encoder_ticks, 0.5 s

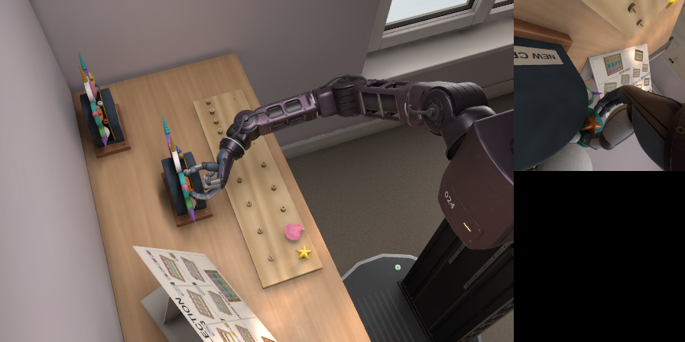R joints 13 51 -15 72 -45 41 -19, 567 -356 160, 100 3 1, -2 92 -39, 39, tips 13 11 104, 20 62 105, 5 61 106, -8 34 54, -18 34 48. Torso joints 711. Base. Camera 639 297 1215, -19 -51 -84, -94 34 0
2194,2629,1877,2865,1533,2509,1830,39,13,11,104,20,62,105,5,61,106,-8,34,54,-18,34,48,711,0,0,2048

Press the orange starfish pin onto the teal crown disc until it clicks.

2151,2634,1888,2913,1537,2481,1829,28,13,19,105,20,59,105,5,60,106,-8,34,55,-17,32,50,711,0,0,2048
